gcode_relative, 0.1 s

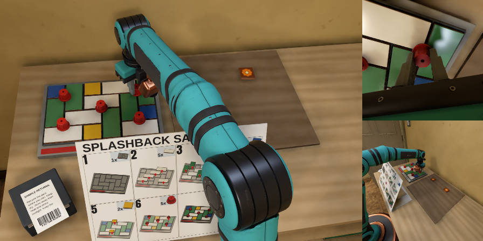R 835 82 49, 0 0 -100, 35 -94 0, 25. Base. Camera 111 231 884, 54 -24 -81, -32 -95 6

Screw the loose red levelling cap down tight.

G91 G1 X0.0 Y0.0 Z0.0 A0.0 B0.0 C0.0 S15.9
